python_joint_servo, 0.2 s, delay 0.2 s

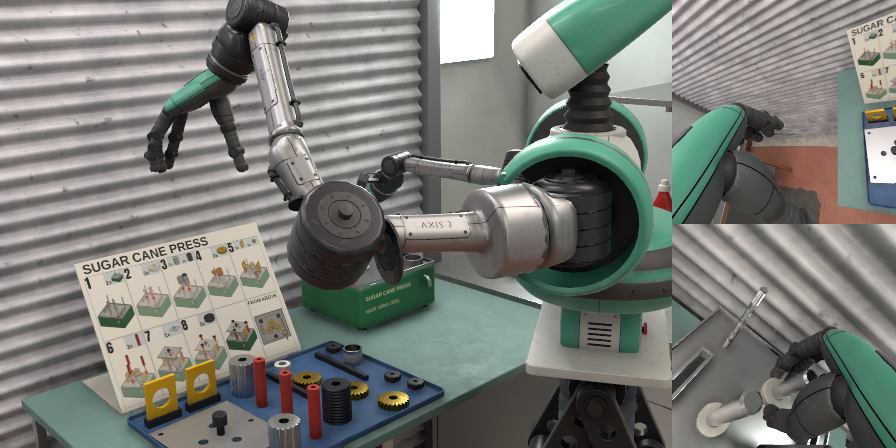R joints 44 59 -28 52 60 -54 6, 548 -619 172, 2 3 -100, 91 -41 0, 26, tips 16 24 125, 25 65 126, 6 66 125, -10 43 56, -21 42 51. L joints 89 41 -44 95 62 -109 38, 505 207 526, 0 0 -100, -100 0 0, 96, tips 15 12 123, 21 -106 124, 4 -106 125, -13 -107 122, -28 -104 102. Torso joints 447. Base. Camera -48 1209 739, 33 -91 -26, -94 -33 -4
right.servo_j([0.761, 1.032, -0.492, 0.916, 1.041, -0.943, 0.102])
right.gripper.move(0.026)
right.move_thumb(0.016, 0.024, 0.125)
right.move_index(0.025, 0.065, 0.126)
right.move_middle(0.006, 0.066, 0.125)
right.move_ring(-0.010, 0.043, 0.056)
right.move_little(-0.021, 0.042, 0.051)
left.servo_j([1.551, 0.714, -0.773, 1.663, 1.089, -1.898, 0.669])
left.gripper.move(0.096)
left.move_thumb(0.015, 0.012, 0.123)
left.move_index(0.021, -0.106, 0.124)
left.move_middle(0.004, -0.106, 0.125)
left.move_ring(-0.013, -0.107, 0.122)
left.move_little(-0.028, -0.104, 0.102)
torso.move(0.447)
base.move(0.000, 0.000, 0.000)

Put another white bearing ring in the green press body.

right.servo_j([0.742, 0.997, -0.492, 0.863, 1.039, -0.886, 0.074])
right.gripper.move(0.011)
right.move_thumb(0.017, 0.035, 0.123)
right.move_index(0.023, 0.058, 0.125)
right.move_middle(0.006, 0.062, 0.124)
left.servo_j([1.551, 0.714, -0.774, 1.662, 1.089, -1.898, 0.669])
